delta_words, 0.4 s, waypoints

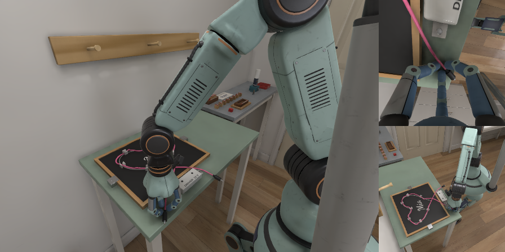R -62 476 343, 1 100 0, 49 0 -87, 12, tips 0 -13 147, 13 7 147, -12 7 147. Base. Camera 1271, 2 50 87, 100 -3 0

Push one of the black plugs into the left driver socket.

R right 0 tipaway 0 close 12t500509500i492496500m509495499 B500500500
